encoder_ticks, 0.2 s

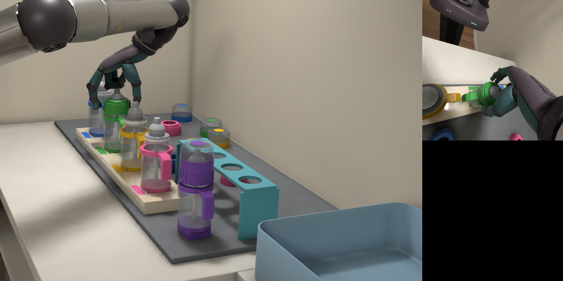R joints 27 67 76 62 -29 105 -112, 543 85 940, 0 0 -100, -85 53 0, 69, tips 15 5 124, 23 89 125, 6 89 125, -10 40 66, -21 39 59. Torso joints 599. Base. Camera 102 -1340 1315, 41 87 -29, 91 -41 4
2359,2806,2912,2753,1718,3238,774,69,15,5,124,23,89,125,6,89,125,-10,40,66,-21,39,59,599,0,0,2048

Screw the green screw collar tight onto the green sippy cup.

2365,2803,2911,2760,1726,3224,793,58,15,11,124,23,84,125,6,84,125,-10,40,66,-21,39,59,599,0,0,2048
